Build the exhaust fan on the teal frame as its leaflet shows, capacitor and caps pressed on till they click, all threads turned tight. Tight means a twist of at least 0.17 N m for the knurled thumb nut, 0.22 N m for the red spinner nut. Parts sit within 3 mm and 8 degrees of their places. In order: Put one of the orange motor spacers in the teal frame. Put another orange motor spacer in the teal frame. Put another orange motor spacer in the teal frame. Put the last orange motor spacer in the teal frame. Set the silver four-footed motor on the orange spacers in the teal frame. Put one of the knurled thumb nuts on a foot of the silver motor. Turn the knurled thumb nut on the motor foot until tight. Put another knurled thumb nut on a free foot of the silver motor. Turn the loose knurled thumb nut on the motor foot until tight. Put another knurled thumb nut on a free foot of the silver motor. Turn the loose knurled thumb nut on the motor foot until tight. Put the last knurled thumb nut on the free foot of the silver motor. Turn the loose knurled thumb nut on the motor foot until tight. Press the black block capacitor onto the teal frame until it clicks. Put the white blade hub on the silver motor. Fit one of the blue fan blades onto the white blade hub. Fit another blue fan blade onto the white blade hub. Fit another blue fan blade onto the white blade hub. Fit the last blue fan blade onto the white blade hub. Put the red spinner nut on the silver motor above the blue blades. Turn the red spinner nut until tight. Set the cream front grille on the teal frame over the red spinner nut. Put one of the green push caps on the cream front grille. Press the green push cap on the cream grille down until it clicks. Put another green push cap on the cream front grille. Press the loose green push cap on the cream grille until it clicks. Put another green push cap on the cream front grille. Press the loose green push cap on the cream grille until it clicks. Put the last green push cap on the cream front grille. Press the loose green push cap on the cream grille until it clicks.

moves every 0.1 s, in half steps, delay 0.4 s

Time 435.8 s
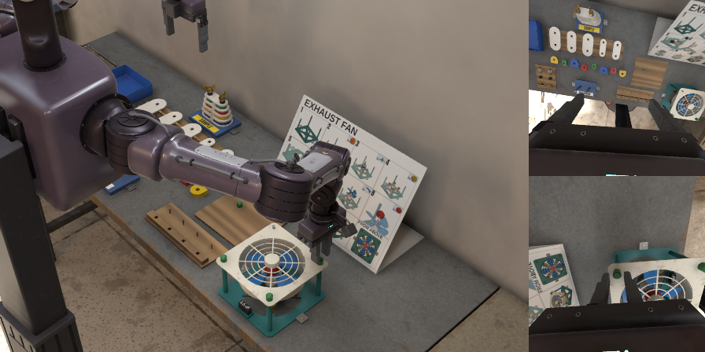C540 R526827563500600500426500433024e501721502 L446747672500600500573500431110e371668664

hold
R496500499
R496504499
R496510499
R498514500
R496516499
R496520499
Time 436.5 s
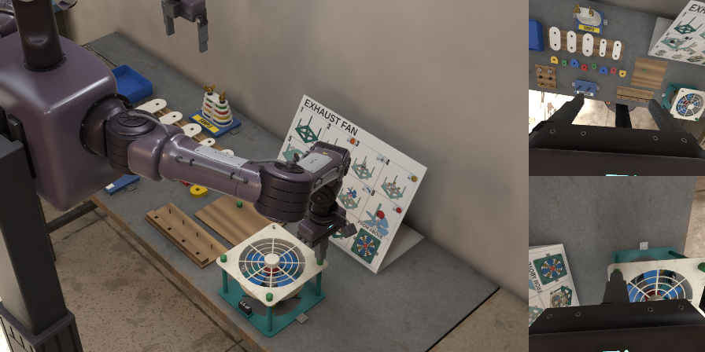C540 R526827563500600500426500433000e501721502 L446747672500600500573500431110e371668664

R498522500
R498524500
R498522498
R498514498
R496502497
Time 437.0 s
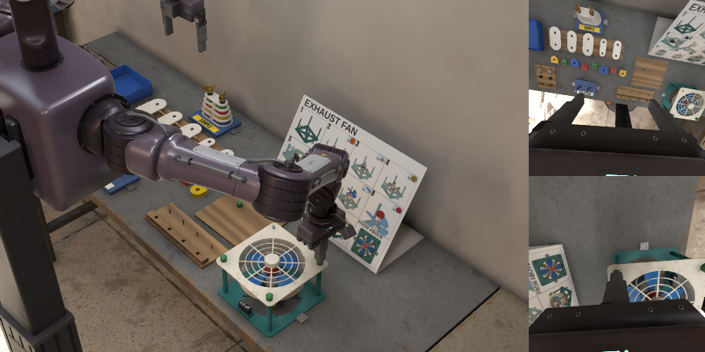C540 R526828563501600501426501433000e501722503 L446747672500600500573500431110e371668664

R496494499
R496488499
R496488499
hold
hold
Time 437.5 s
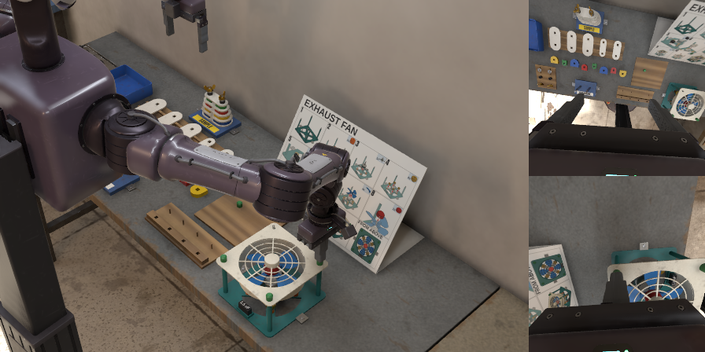C540 R526828563500600500426500433000e501722503 L446747672500600500573500431110e371668663

hold
hold
R498498500
R493492505500500500526
R487482514
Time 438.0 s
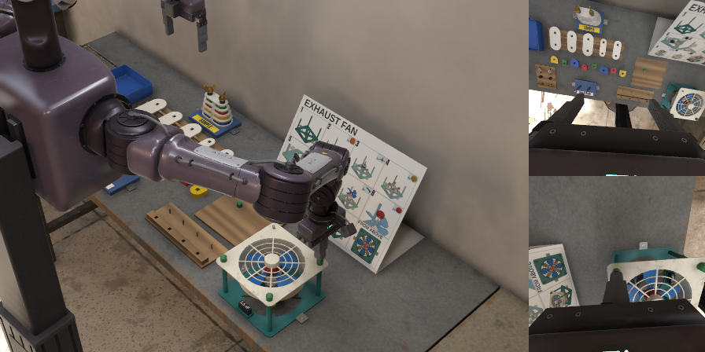C540 R526826563500600500426500433000e501721502 L446747672500600500573500431110e370668664

R476478534
R459482560e519494544
R445488584
R436492600
R431498608
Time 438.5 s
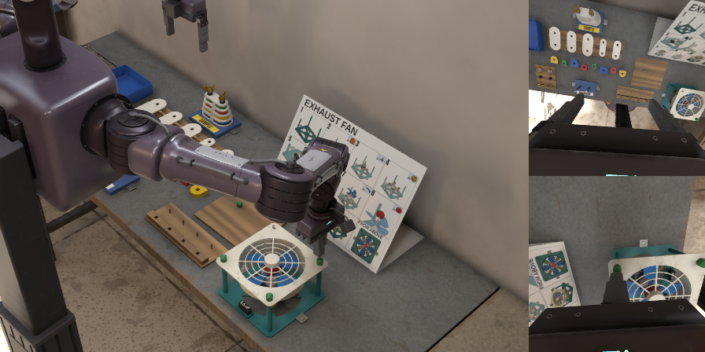C540 R524824565500600500426500433000e501721503 L446747672500600500573500431110e371668664

R429500607
R429498605e509508611
R429496605
R429496607
R429498605
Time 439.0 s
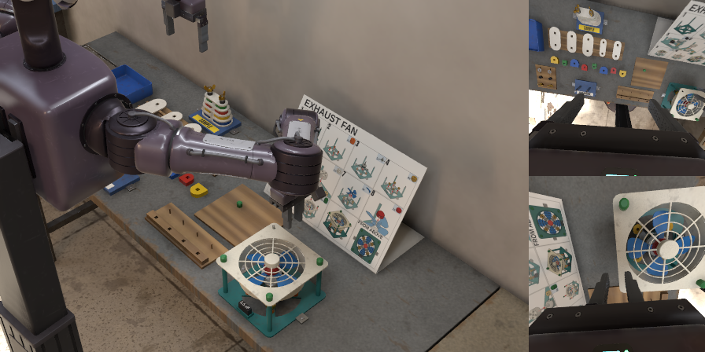C540 R509823591500600500426500433026e506722520 L446747672500600500573500431110e371668664

R431504606
R433510606e460512615
R439534593
R450568575
R465592551
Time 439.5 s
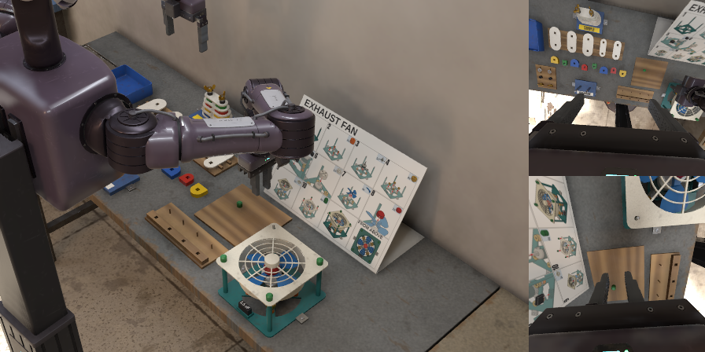C540 R490822620500600500426500433026e505725550 L446747672500600500573500431110e371667664

R481596525
R493584507
R500560498
R503534496
R500512498
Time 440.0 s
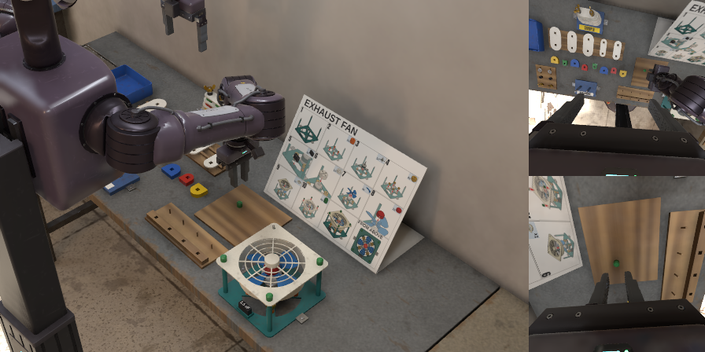C540 R476839642500600500426500433026e492734576 L446747673500600500573500431110e371668663

R499502496
hold
hold
hold
hold
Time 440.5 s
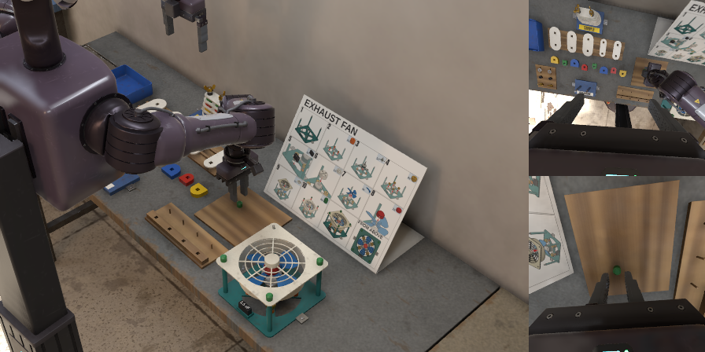C540 R476851642500600500426500433026e487742579 L446747672500600500573500431110e371668663

R501498496
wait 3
R498514498
R498528498
R498528498
R498520498
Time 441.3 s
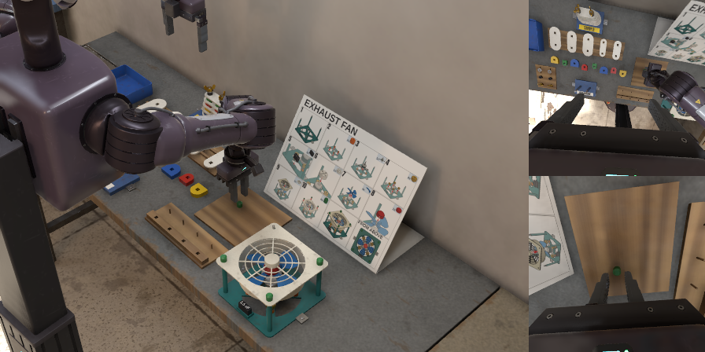C540 R477851642500600500426500433026e487742579 L446747672500600500573500431110e371668663

R498514498
R499508496
R501504496
hold
R498498498
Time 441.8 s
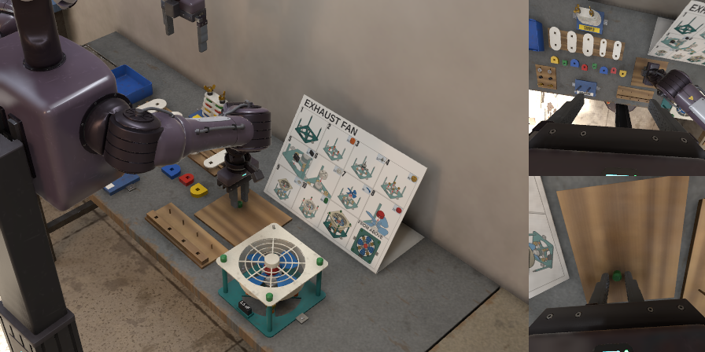C540 R476856642500600500426500433026e485746580 L446747672500600500573500431110e371668663

R496498497500500500474
hold
hold
hold
hold
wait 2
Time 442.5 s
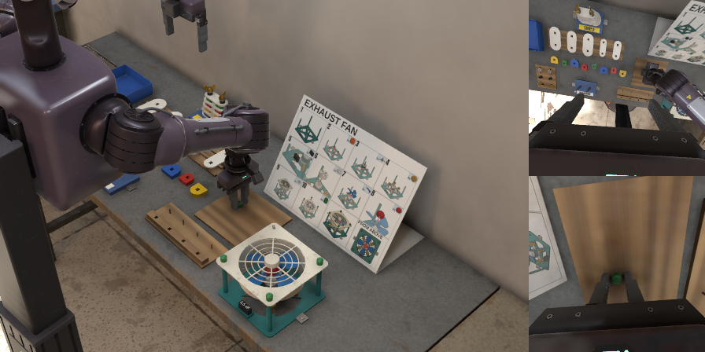C540 R476858642500600500426500433026e484747580 L446747672500600500573500431110e371668663

hold
R500480498
R501458496e514472500
R501432494
R502410490
R508392477
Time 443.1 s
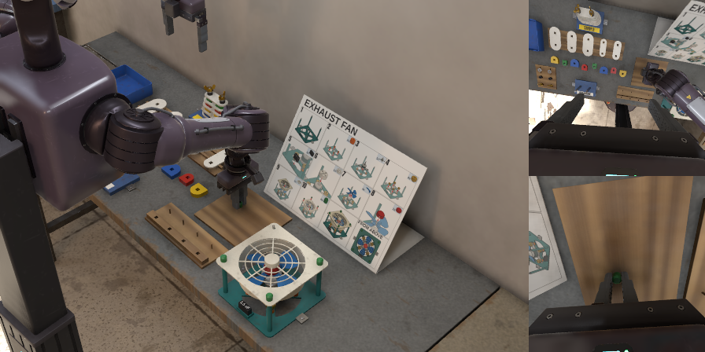C540 R476858642500600500426500433015e484747580 L446747672500600500573500431110e371668663

R515388460
R528408432
R540434408
R549466391e544468398
R553490381
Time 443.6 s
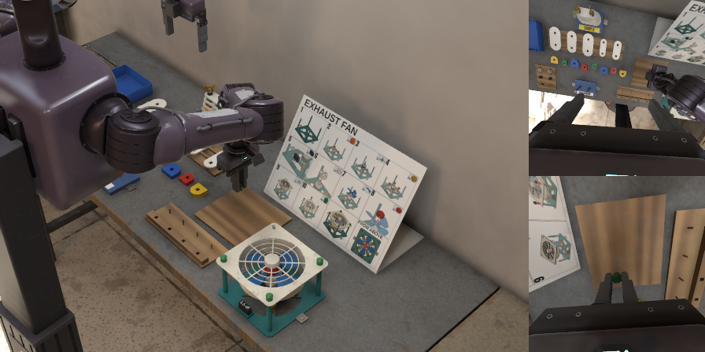C540 R477838640500600501426501433015e493735575 L446747673500600500573500431110e371668664

R553502381
R550502387
R541504406
R528508430
R515516462
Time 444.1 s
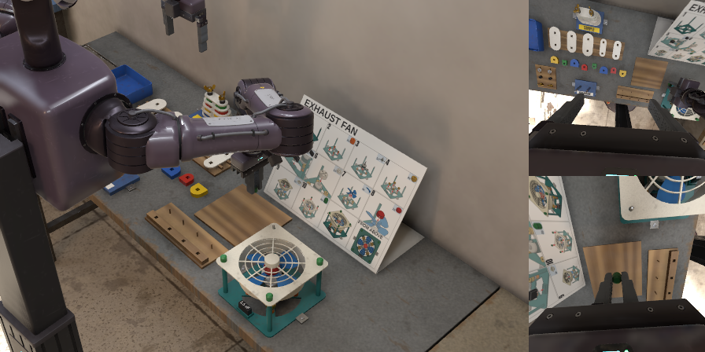C540 R489823615500600501426501433015e506725549 L446747672500600500573500431110e371668664

R504520487
R500512498
hold
hold
hold
